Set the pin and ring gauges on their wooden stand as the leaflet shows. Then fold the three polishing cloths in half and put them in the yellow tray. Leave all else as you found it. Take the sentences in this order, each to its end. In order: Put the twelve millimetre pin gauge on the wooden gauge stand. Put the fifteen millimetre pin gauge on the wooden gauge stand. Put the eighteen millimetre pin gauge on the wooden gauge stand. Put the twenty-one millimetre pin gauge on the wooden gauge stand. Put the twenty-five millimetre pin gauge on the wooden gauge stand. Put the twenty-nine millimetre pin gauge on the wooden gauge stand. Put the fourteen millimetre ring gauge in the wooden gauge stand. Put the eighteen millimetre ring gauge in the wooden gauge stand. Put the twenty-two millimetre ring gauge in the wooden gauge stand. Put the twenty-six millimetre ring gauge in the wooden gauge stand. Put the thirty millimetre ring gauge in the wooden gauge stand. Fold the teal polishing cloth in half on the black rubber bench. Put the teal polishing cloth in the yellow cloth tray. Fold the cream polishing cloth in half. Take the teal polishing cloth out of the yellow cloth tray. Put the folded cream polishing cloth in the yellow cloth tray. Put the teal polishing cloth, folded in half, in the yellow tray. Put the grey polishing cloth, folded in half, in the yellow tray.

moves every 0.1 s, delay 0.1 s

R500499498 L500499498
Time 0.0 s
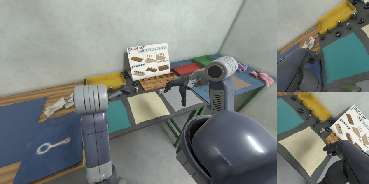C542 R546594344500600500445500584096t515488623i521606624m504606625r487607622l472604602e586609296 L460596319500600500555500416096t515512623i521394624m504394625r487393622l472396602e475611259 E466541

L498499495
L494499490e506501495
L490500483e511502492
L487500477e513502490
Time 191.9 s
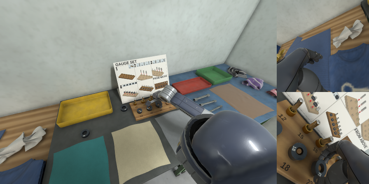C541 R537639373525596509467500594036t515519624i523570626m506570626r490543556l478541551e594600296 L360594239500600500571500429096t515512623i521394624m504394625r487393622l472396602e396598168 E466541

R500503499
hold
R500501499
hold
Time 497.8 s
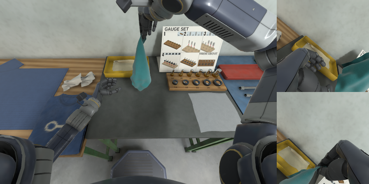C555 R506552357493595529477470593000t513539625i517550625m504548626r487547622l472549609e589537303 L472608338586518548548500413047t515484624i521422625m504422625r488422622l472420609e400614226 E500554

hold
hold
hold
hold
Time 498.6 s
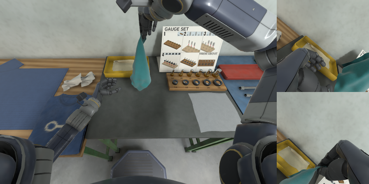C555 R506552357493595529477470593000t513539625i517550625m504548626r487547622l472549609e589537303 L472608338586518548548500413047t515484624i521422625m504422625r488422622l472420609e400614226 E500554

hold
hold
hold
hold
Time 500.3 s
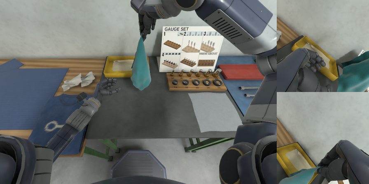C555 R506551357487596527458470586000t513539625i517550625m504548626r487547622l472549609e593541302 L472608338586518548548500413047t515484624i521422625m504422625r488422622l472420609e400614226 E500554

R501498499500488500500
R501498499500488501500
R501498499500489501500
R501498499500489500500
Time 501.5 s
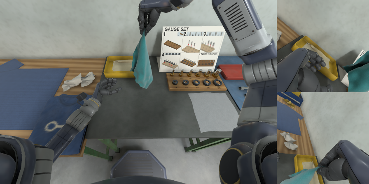C555 R506550357475596516420470552000t513539625i517550625m504548626r487547622l472549609e594554304 L472608338586518548548500413047t515484624i521422625m504422625r488422622l472420609e400614226 E500554

R501498499501488500500
R501498499500488500500
R500498500500488500500e494500503
R500498500500488500500
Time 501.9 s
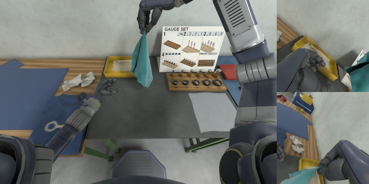C555 R506549357473596511412470537000t513539625i517550625m504548626r487547622l472549609e591556306 L472608338586518548548500413047t515484624i521422625m504422625r488422622l472420609e400614226 E500554

R500498499500489500500
R500498499500490500500
R501499499500492500500
R501499499500495500500
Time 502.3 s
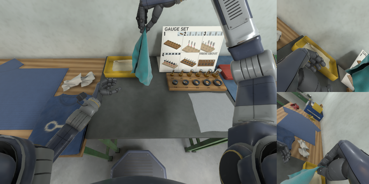C555 R506549357471595507407470522000t512539625i517549625m504548626r487547622l472549609e587556308 L472608338586518548548500413047t515484624i521422625m504422625r488422622l472420609e400614226 E500554

R500499499500497500500
hold
hold
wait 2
L502498500t500494500i500505500m500504500r500505500l500504500
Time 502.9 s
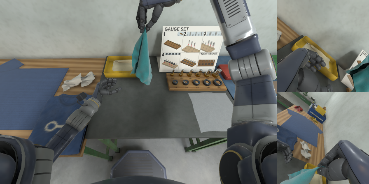C555 R506548357471595505406470518000t512539625i517549625m504548626r487547622l472549609e586556308 L472608338586518548548500413047t515484624i521422625m504422625r488422622l472420609e400614226 E500554

L504496501501499499500
L506494502501498498500i500505500m500504500r500505500l500504500e507507505
L507493503501498498500t500496500i500504500m500504500r500504500l500504500e506507508
L508492504501498498500t500498500i500502500m501500500e509508508
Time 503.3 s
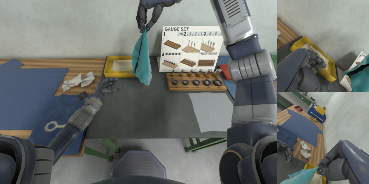C555 R506548357471595505406470518000t512539625i517549625m504548626r487547622l472549609e586556308 L474606339586516549550500413037t515479624i521428625m504426625r488427622l472425609e402616227 E500554

L508491504501498498500t501491499i500505499m500502500e512510508
L509491504501498499500t500499500i500501500m500501500e512510508
L509492504502497498500t501492498i500505499m500503499e512510509
L509492504502497498500t500504501i500498501m500501501
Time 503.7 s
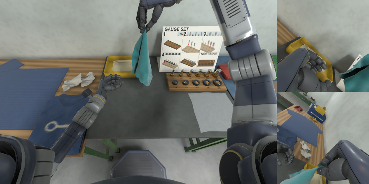C555 R506549357471595505406470519000t512539625i517549625m504548626r487547622l472549609e586556308 L478603342584513552553500415029t515474624i521431625m504429625r488430622l472427609e406620230 E500554

L509494504501498498500m500501501
L509494504501498498500e512508510
L510495505e511507511
L510495505e510506512
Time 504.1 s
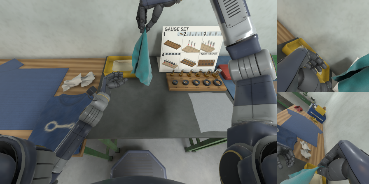C555 R506549357471595505406470519000t512539625i517549625m504548626r487547622l472549609e586556308 L482600344583509555556500417032t515476625i521430626m504430626r488430622l472427609e411624234 E500554

L510496506e509506513
L510497506e510506512
L511498506e513507510
L511498506e515507509
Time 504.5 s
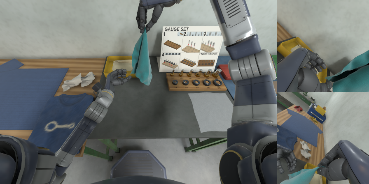C555 R506549357471595505406470519000t512539625i517549625m504548626r487547622l472549609e586556308 L486598347583509555556500417032t515477625i521430626m504430626r488430622l472427609e416626239 E500554

L510499506e516507508
L510499505e516506506
L509499505e516505505
L507499504e513504504
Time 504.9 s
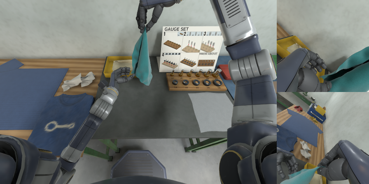C555 R506549357471595505406470519000t512539625i517549625m504548626r487547622l472549609e586556308 L491598350583509555555500417032t515477625i521430626m504430626r488430622l472427609e422629242 E500554

L505499502e510504503
Le505502501
L500500499
hold
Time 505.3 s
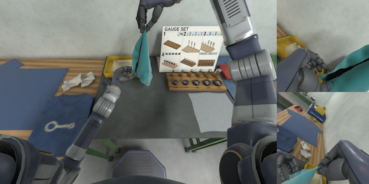C555 R506549357471595505406470519000t512539625i517549625m504548626r487547622l472549609e586556308 L493598352583509555556500417032t515477625i521430626m504430626r488430622l472427609e427630244 E500554

hold
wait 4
Lt500498500i500502500m500502500r500501500l500501500
L500500500t500497499i500503499m500501499r500506500l500506500
L500500501t500490498i500506499m500503499r500507500l500507500
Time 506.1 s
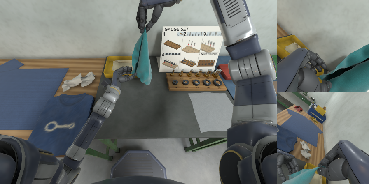C555 R506549357471595505406470519000t512539625i517549625m504548626r487547622l472549609e586556308 L493598352583509555556500417031t515476625i521430626m504430626r488430622l472428609e427630244 E500554

L500500501t500498500i500502500m500501500
L500499501t500493499i500504500m500502500l501503500
Lt500501501i500501500m500502500r500499500l501499500
Lt500496499i500503499r500502500l500502500
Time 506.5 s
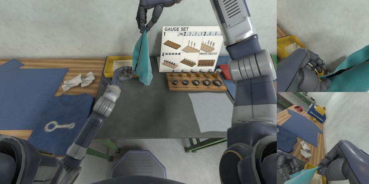C555 R506549357471595505406470519000t512539625i517549625m504548626r487547622l472549609e586556308 L493598353583509555556500417022t515471624i521434625m504433625r488437622l472434609e427630244 E500554

Lt501490497i500506498m500503499r500503500l500503500
Lt500497500i500503500m500504500r500505500l500505500
Li500501501r500505500l500506500
Lt499503502i500501501m500503501r500505500l500506500
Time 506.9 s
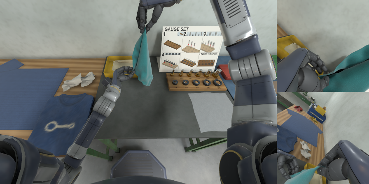C555 R506549357471595505406470519000t512539625i517549625m504548626r487547622l472549609e586556308 L493598353583509555556500417010t516463622i521440624m504436624r488439622l472437609e428631244 E500554

Lt499499501i500503500m500504500r500505500l500506500
Lt500497500i500504500m500505500r500505500l500506500
Lt500496500i500504500m500505500r500505500l500506500
Lt500496500i500504500m500505500r500505500l500506500
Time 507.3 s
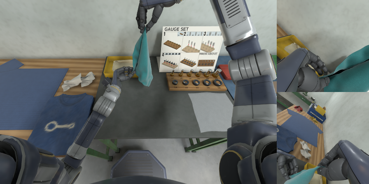C555 R506549357471595505406470519000t512539625i517549625m504548626r487547622l472549609e586556308 L493598353583509555556500417008t515465624i521442625m504441625r488446622l472445610e428631244 E500554

Lt500496500i500504500m500505500r500505500
Lt500496500i500504500m500505500r500504500
Lt500496500i500504500m500505500
Lt500495500i500505500m500505500
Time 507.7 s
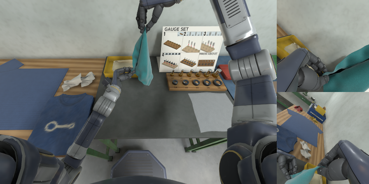C555 R506549357471595505406470519000t512539625i517549625m504548626r487547622l472549609e586556308 L493598353583509555556500417000t515461624i521446625m504447625r488452622l472451610e428631244 E500554

Lt500494499i500506499m500506499
Lt500495499i500504499m500502499
Lt500487496i499507498m500505498
Lt501480493i499510496m501505497
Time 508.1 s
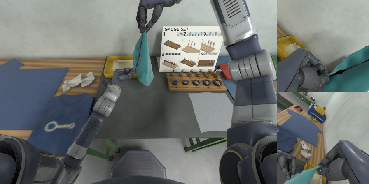C555 R506549357471595505406470519000t512539625i517549625m504548626r487547622l472549609e586556308 L493598353583509555556500417000t515461626i522448626m504450626r488453622l472451610e428631244 E500554

Lt502476490i498513494m501507496
hold
hold
Li500514495
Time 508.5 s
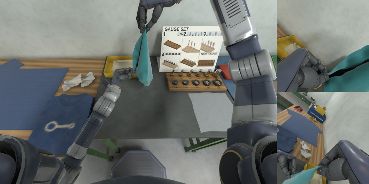C555 R506549357471595505406470519000t512539625i517549625m504548626r487547622l472549609e586556308 L493598353583509555556500417000t515458625i520447626m504450626r488453622l472451610e428631244 E500554

hold
hold
hold
hold
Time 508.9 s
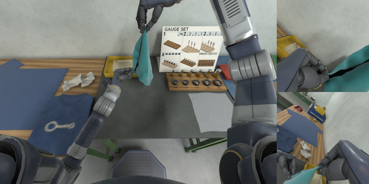C555 R506549357471595505406470519000t512539625i517549625m504548626r487547622l472549609e586556308 L493598353583509555556500417000t516457625i523448626m504451625r488453622l472451610e428631244 E500554

hold
hold
hold
R501500498 L497500499500500502500
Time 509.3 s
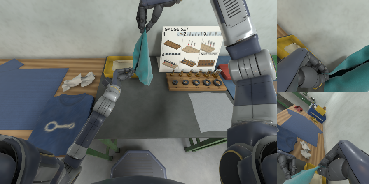C555 R506549357471595505406470519000t512539625i517549625m504548626r487547622l472549609e586556308 L493598353583509555556500417000t516457625i523448626m504451625r488453622l472451610e428631244 E500554

R503501498 L495499499499501504500
R504502498501500501500 L492497499498503507500
R505503498501500502500 L490497499498504509500e464486521
R505503498 L490496499498504510500e461482523
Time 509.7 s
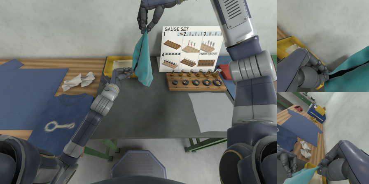C555 R507549357470595506407470518000t512539625i517549625m504548626r487547622l472549609e587557308 L491598353583515553554502416000t516457625i523448626m504451625r488453622l472451610e422629248 E500554

R506504497500500501500 L490496499497504511500m500506497e463478523
R506504497500500502500 L489495499497504512500
R506505497 L489494498497505512500
R506505497500500501500 L490494499497505512500
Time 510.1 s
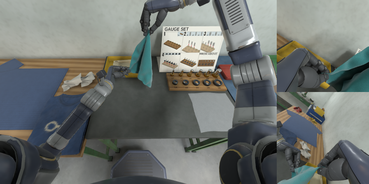C555 R509551356468594506407467519000t512539625i517549625m504548626r487547622l472549609e589560306 L486597353582531547548507412000t516457624i523448626m504451625r488453622l472451610e406619257 E500554

R505505498500500501500 L491494499497504511500
R505506498501500502500 L491494499497504511500
R506506497 L491494499497505512500
R506506497500500502500 L491493499497505512500
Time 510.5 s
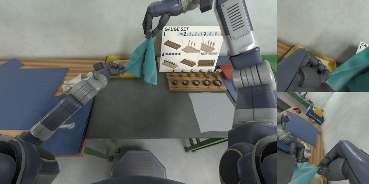C555 R512554356466594507408465518000t512539625i517549625m504548626r487547622l472549609e591564305 L482595352579547540540511409000t516456624i523448626m504451625r488453622l472451610e394607266 E500554

R505506497 L491493500497504511500e480463515
R504507497500499501500 L491493500497504511500
R504507498501499501500 L492493499497505512500
R504507498501500502500 L493493499497505512500
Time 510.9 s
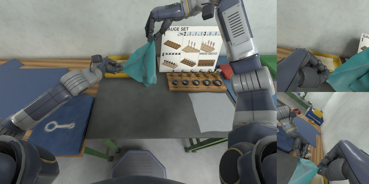C555 R514557355464593507409463518000t512539625i517549625m504548626r487547622l472549609e593568303 L478593353571562533532513406000t516456624i523448626m504451625r488453622l472451610e385591272 E500554

R504508497 L493492500497504511500
R504508497500500502500 L493492500497504511500
R503508497 L494492499497505512500
R503508497500500501500 L494492499497505512500e496467508
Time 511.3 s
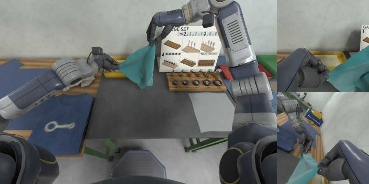C555 R515561354461592507410460518000t512539625i517549625m504548626r487547622l472549609e595572301 L474590352561575525523514404000t516456624i523448626m504451625r488453622l472451610e382576277 E500554

R503508497501500501500 L494492500497504511500e500468509
R502508497501500502500 L494491500497504511500
R502509497e503508495 L495491499497504511500
R502509497500500502500e503506496 L496492499497505512500
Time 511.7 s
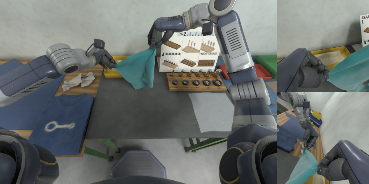C555 R516564354459591508411458518000t512539625i517549625m504548626r487547622l472549609e596577299 L471588353548586518514513402000t516456624i523448626m504451625r488453622l472451610e381563280 E500554

R502509497 L496491500497505512500
R501509498500500502500 L496491500497504511500
R501509498 L497492499497504511500
R500510497501500501500 L497492499497504512500
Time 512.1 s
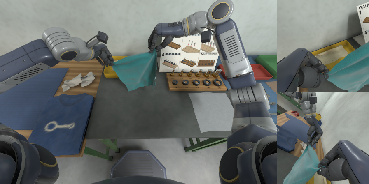C555 R516569353457590508412456518000t512539625i517549625m504548626r487547622l472549609e597581297 L468584352534594511505510401000t516455624i523448626m504451625r488453622l472451610e383553283 E500554

R500509497501500501500 L497491499497505512500e509487511
R500509497500500502500 L497491500497505511500e511493513
R499509497500500502500 L498492500497504511500e510495513
R499509497 L498492499497504511500e512495514
